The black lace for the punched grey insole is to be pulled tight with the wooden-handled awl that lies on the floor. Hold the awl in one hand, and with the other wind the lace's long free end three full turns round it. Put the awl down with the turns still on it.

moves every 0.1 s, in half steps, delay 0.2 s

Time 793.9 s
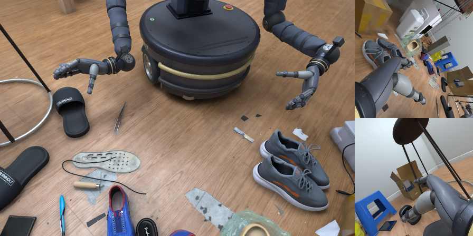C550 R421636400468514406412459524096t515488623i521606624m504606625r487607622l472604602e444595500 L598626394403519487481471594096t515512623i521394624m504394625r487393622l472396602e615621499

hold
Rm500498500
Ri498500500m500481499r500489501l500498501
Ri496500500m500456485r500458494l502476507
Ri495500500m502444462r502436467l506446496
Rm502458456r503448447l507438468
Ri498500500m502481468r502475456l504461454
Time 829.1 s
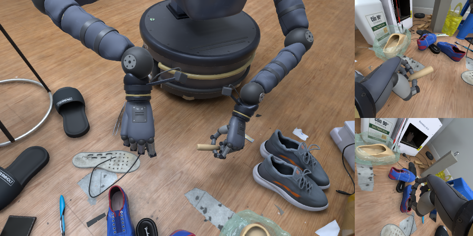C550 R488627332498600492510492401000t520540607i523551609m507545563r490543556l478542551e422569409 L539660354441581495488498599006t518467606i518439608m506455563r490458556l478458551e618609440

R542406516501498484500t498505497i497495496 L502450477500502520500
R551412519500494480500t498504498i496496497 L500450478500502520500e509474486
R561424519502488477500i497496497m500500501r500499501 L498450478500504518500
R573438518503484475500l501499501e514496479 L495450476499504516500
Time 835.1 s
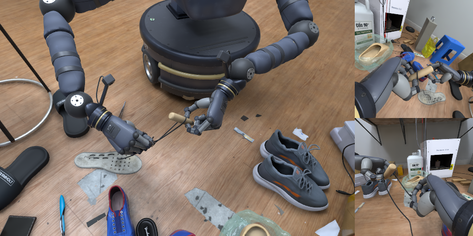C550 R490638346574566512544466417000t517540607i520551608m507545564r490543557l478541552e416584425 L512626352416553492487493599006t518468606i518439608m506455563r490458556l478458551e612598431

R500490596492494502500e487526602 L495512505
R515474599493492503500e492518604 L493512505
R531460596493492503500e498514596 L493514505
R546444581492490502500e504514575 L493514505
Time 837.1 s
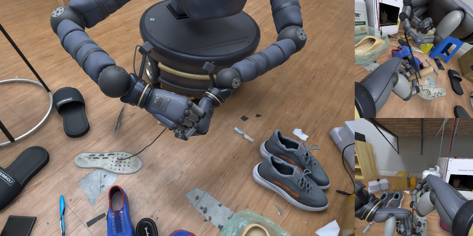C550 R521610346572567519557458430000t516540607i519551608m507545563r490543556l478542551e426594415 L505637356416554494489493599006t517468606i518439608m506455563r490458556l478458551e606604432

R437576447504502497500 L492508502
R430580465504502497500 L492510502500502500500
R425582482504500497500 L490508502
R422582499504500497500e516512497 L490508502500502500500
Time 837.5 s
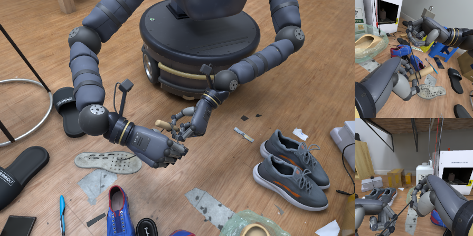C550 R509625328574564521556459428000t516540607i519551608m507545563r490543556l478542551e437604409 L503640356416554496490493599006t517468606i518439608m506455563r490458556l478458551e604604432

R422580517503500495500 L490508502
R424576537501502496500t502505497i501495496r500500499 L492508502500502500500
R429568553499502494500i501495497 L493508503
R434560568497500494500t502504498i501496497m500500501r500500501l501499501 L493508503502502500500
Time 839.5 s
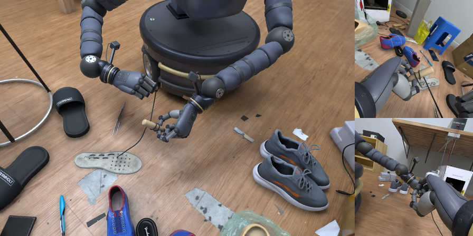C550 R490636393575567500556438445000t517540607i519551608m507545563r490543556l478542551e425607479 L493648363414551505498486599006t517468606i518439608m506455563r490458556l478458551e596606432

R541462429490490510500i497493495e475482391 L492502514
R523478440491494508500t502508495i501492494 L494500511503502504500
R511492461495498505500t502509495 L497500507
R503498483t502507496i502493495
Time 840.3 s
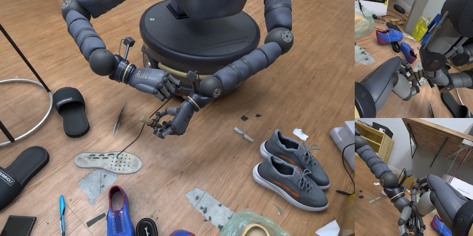C550 R505621375565576497568440459000t518540607i522551608m507545563r490543556l478542551e418602452 L490649367412547509501482598006t517468606i518439608m506455563r490458556l478458551e596607433

Rl501499502
R500500492498498500500r499499501 L498498502
R503500475498494502500m500500501l500500501 L497498507
R501506451496492503500 L496500511502502502500
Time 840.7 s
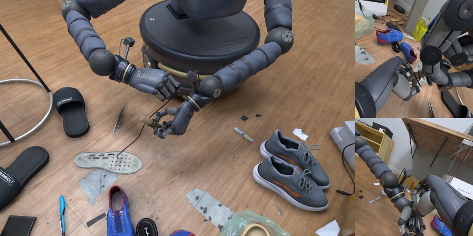C550 R505621375565576497568439459000t516540607i519551608m507544564r490543557l479541552e418602452 L490649367412547509501482598006t517468606i518439608m506455563r490458556l478458551e596607433

R492518428493488505500 L493502516
R476534417491486504500i501495497 L491502518503504504500
R456550423490486502500t501506497m500500499r500501499l500500499e530520437 L492504520505504503500e501508506
R439564441489486498500t502506496i502494496e532526457 L494504520504504501500e500512508
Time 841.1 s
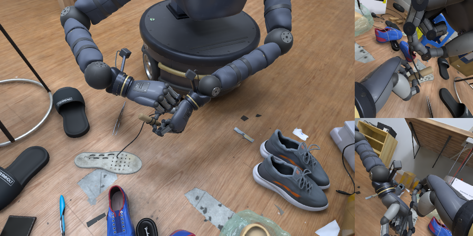C550 R505624362563577499573440467000t516540607i519551608m507544565r490542558l478541553e420603441 L488649370412546511502481598006t517468606i518439608m506455563r490458556l478458551e596608433

R426570464487488494500t502507496i502493495m500501498e532530475 L492506522504504501500e500514510
R420574489484488491500i501494496r500500499l500501499e529532492 L494508524504506499500e502508508
R419574514480490490500i498493496e522530508 L498508523502506498500e505504503
R421572536477494488500t499508495i497493495e513526524 L500510522501506496500
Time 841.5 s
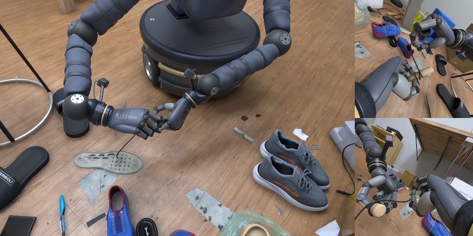C550 R491638352566575499573435480000t519540607i523551608m507545564r490543557l478541552e427609430 L487650375412544515505478597006t517468606i518439608m506455563r490458556l478458551e596610435

R430570557475496489500t501509495i500492494r500501499 L502512522501506494500
R443566574474498491500 L506514519498508492500e505508507
R460562587475502495500 L510516518498508490500e506510509
R480558596475504499500 L512518518496508489500e507508507
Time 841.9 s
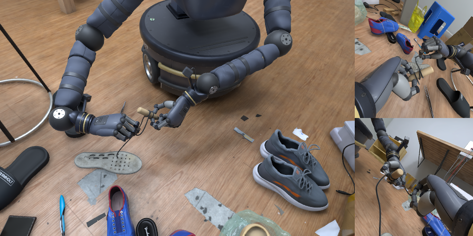C550 R477651358572569491568427494000t517540607i520551608m507545563r490543556l478542551e431615435 L487652379414547519508477597006t517468606i518439608m506455563r490458556l478458551e597610436

R499554600476506501500t501507496i500493495 L513520516493510485500e507510507
R520548600478506504500t500505497i499495497 L517524515493510483500e507508507
R539540596483508507500t500504497i498496497r500499501 L519524513493510483500e509504504
R558530588486508511500m500499501l501499501 L522528510488512482500e507506507
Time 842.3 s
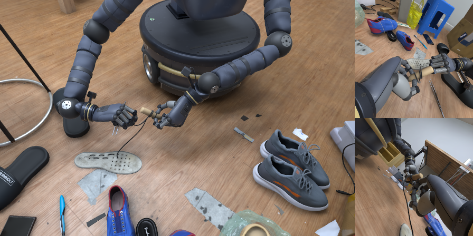C550 R472663377574563476566425506000t518540607i522551608m507545563r490543556l478542551e431619454 L490657383420555523513479597006t517468606i518439608m506455563r490458556l478458551e599613438

R577524579488506513500t501504498 L526536509486514478500e507506507
R585514561493504516500m500499502r500500501 L525538505481516477500e505506505
R587510538499500516500l501500501 L527542501479518476500e502510508
R578508515503498516500t502505497i501495497 L526546497477520476500e498512511
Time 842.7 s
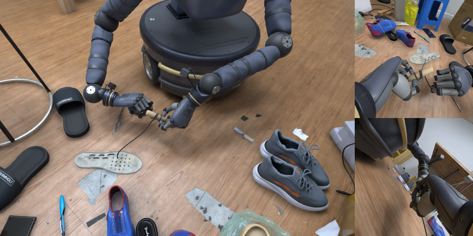C550 R486671398566566464573433511000t516540607i519551608m507544564r490542557l478541552e436620476 L496665385432570524520486597006t517468606i518439608m506455563r490458556l478458551e601614439

R567508497504496511500t502506497i501494497m500501499l500501500 L523546493475520478500e492512512
R552510484506494509500t502507496i501494496r500500499 L518546490474520481500e490512510
R538516476507492507500t502508496i502493496l500500499 L516546487472520483500e486512511
R527520472507490505500t502507496i501494496m500500499l500500499 L514546487472520483500e485508505
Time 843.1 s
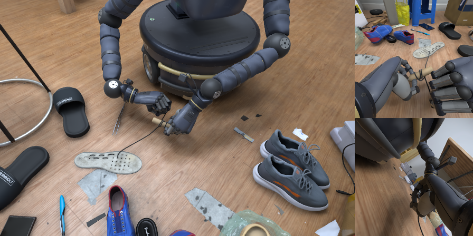C550 R502673400559573466580441511000t516540607i519551608m507545564r490543558l478542552e439621482 L501675385449584519533498595006t517468606i518439608m506455563r490458556l478458551e600616441

R516522468507490503500t501505498i500496497r500501499 L509542486475520485500e483498497
R509522472505492503500 L508536486477518488500e484492491
R502518481502494502500m500500501r500500501l501500501 L504526489482514493500e488490490
R500512488502496500500 L502518491489510496500e490492492
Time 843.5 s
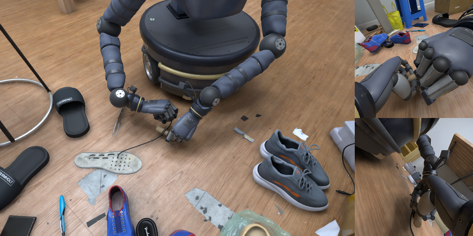C550 R507678395559577474581443513000t516540607i519551608m507545563r490543556l478542551e439624471 L505685381462592509547511588006t517468606i518439608m506455563r490458556l478458551e597617442

R500508490502498500500m500500502l501499501 L501510494493506497500e493494493
R499506494 L501506496495504497500e497496496
R499506496500498500500 L500506498496502499500
R499504496 L500504498
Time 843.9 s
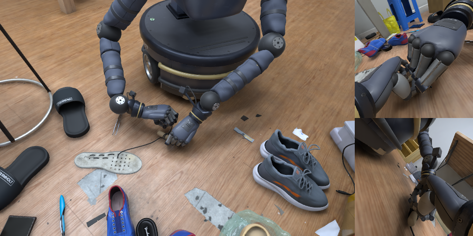C550 R507680392559577477581443515000t516540607i519551608m507545564r490543558l478541552e440626465 L505689379465594504554516583006t517468606i518439608m506455563r490458556l478458551e595616440

L500502500498502500500
hold
L500500500500500500500
hold
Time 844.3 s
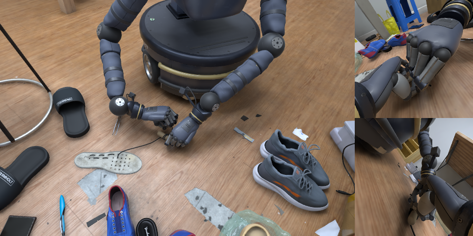C550 R507681391559577477580443515000t516540607i519551608m507545565r490543558l479541552e440626464 L505690379465594503555518582006t517468606i518439608m506455563r490458556l478458551e594616440

Rt502503498i501497498m500499501r500499501l500500501 Lt501490495i502510495m500500501l500500501
Rt501498499i500503499m500499503r500498503l501499503 Lt501497500i501503498m500501504r500501503l501502502
Rt501491501i499511500r500500504l500499503 Lt500505500i499494500m500501508r500502508l500501504
Rt501488501i498514500m499499508r500499504l501498504 Lt500507501i499491500m500500508r500501506l500502505
Rm499500506r500500502 Lt499508501i498490500m500500506r500501504l500501504
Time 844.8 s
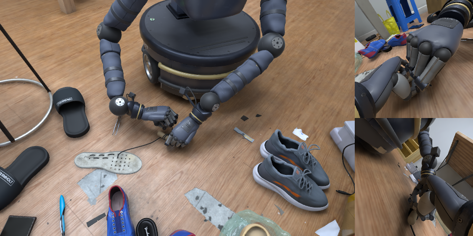C550 R507681391559577477581443515000t517540606i519552608m507544566r490542559l479540553e440626464 L505690379466594503554518582006t517468606i518439608m506455564r490458557l478459552e594616440

Rm499500505r500500502l501499503 Lt499506501i499494500m500501505r500500502l500500502
Rt500498499r500500502l500500502 Lt500503500i500498500m500501503r500500502l501500502
Rm500500501 Lt500501499i500501500r500500502
R496496501r500500502 Lr500500502
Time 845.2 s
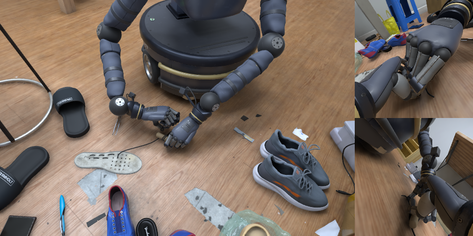C550 R507681391559577477581443515011t518528607i518565608m506543573r490541563l479538557e440626464 L505690379466594503555518582019t517476607i517429608m506456573r490460563l478460557e594616440

R491486504r500500502l500501501 Ll500500502
R481474506r500499501 L502496500
R469460508r500499501 L506488499
R461444497502502500500 L510474500e521502504
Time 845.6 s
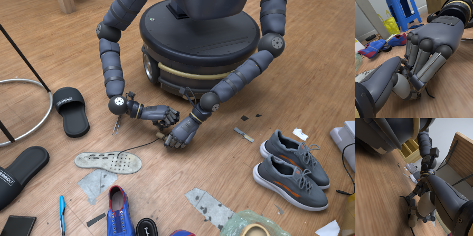C550 R506680392559577477581443515012t518528606i518566608m506543574r490541565l479539559e439626465 L505690379465594503555518582019t517477607i517430608m506457574r490459566l479460558e594616440

R454432472500504500500 L514462499e529508511
R452428450500506500500 L526450499503498504500e542512516
R453430438500508500500 L544436495504494509500
R456430431500510500500 L562428494507490517500
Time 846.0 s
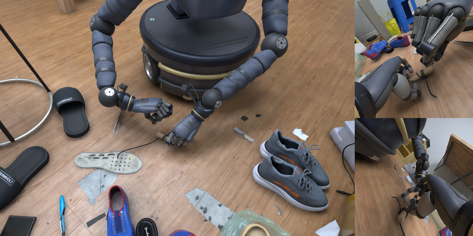C550 R499671391559578477581443514012t518528606i518566608m506543574r490540566l479539560e433620466 L507686379466594503554518582019t517477607i517430608m506457574r490459566l478460560e598616441

R456432429500510500500e475478456 L574430492511486524500
R456434429500508500500e475476454 L580432492512484528500
R458436433500508500500e479478455 L582434494512482530500
R467444443500508500500e486480462 L580436492514484530500
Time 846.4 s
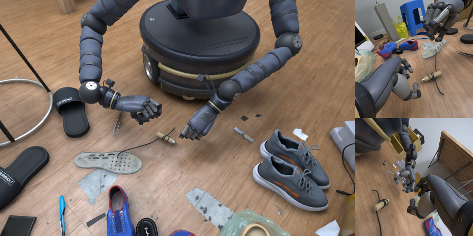C550 R488654376557578473582443509012t518528606i518566608m506543574r490540566l479539560e428615458 L519670378455589504546519587019t517477607i517430608m506457574r490459566l478460560e615616444

R476460460500506500500e491484473 L576440493514484528500
R485478474 L564448494510486522500
R492492489 L546464497507490517500
R498498498 L526476497504496511500
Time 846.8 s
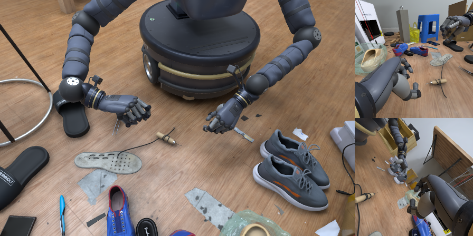C550 R480642363556578470582443504012t518528606i518566608m506543574r490540566l479539560e424611450 L536655376436577505530520593019t517477607i517430608m506457574r490459566l478460560e632612450

L512490500
hold
hold
hold
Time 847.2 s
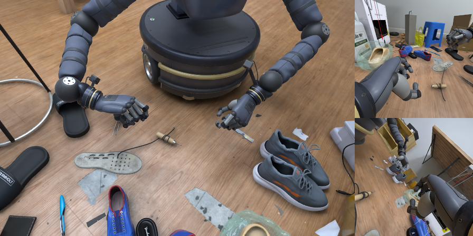C550 R479641362555578470582443504012t518528606i518566608m506543574r490540566l479539560e424610449 L542650376429571504524519595019t517477607i517430608m506457574r490459566l478460560e638609453

hold
hold
hold
hold
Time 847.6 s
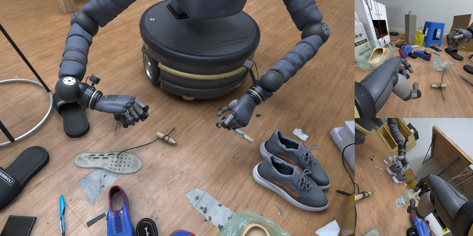C550 R479641362555578470582443504012t518528606i518566608m506543574r490540566l479539560e424610449 L542650376430571504524518595019t517477607i517430608m506457574r490459566l478460560e638609453

hold
hold
hold
hold
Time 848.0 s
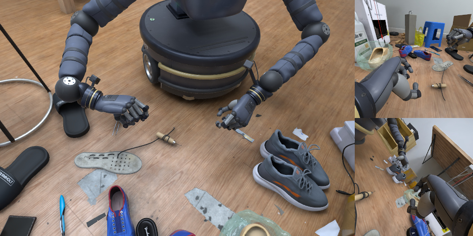C550 R479641362555578470582443504012t518528606i518566608m506543574r490540566l479539560e424610449 L542650376430571504525518595019t517477607i517430608m506457574r490459566l478460560e638609453

done
